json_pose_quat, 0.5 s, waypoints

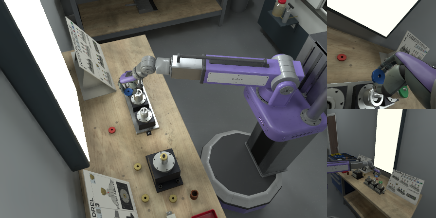R 716 -235 1012, 1 0 -100, 87 -50 1, 38, tips 15 18 122, 24 71 123, 5 71 123, -8 28 65, -17 31 56. Base. Camera 767 658 2092, -15 -56 -82, -97 26 0
{"arm": {"position": [0.716, -0.235, 1.012], "rotation": [0.003, 0.866, 0.501, 0.003], "gripper": 0.038, "thumb": [0.015, 0.018, 0.122], "index": [0.024, 0.071, 0.123], "middle": [0.005, 0.071, 0.123], "ring": [-0.008, 0.028, 0.065], "little": [-0.017, 0.031, 0.056]}, "base": [0.000, 0.000, 0.000]}

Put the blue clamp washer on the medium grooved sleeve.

{"arm": {"position": [0.668, -0.242, 1.018], "rotation": [-0.001, 0.867, 0.498, 0.001], "gripper": 0.023, "thumb": [0.018, 0.047, 0.113], "index": [0.022, 0.058, 0.120], "middle": [0.005, 0.056, 0.118], "ring": [-0.008, 0.029, 0.064], "little": [-0.016, 0.031, 0.058]}, "base": [0.000, 0.001, 0.000]}
